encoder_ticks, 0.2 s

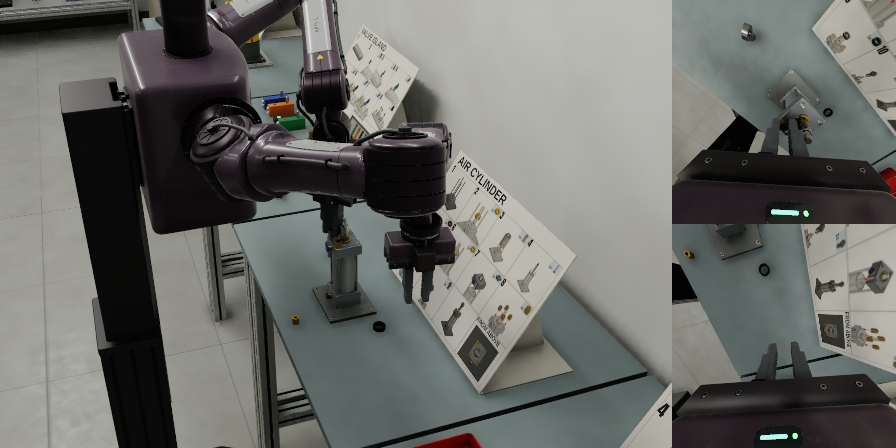R joints 118 58 -127 128 -71 3 76, 371 -239 172, 0 0 -100, 99 -17 0, 19. L joints 116 11 -115 127 -59 9 62, 302 15 174, 0 0 -100, 63 -78 0, 12. Torso joints 825. Base. Camera -108 -1211 966, 28 81 -52, 95 -32 0
3392,2712,605,3505,1235,2088,2908,19,3369,2168,735,3488,1376,2153,2750,12,825,0,0,2048

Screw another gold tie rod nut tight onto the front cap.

3391,2712,605,3505,1236,2087,2907,19,3404,2152,704,3491,1424,2164,2450,0,826,0,0,2048
